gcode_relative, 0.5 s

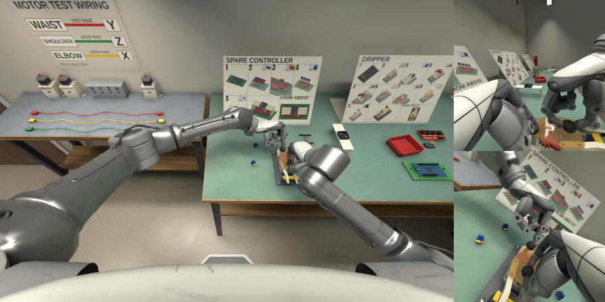R 496 -244 915, 4 1 -100, 100 4 4, 9, tips 17 32 122, 18 68 124, 7 48 68, -11 46 61. L 568 -224 930, -39 -51 -77, -48 82 -31, 0, tips 22 -48 87, 18 -54 135, 7 -47 80, -11 -43 71. Base. Head 0 55. Camera 124 -1 1531, 57 0 -82, 0 -100 0

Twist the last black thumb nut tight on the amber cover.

T1 G91 G1 X-2.0 Y1.1 Z1.0 A0.1 B-0.2 C-36.7 S0.0
T2 G91 G1 X0.0 Y0.7 Z0.2
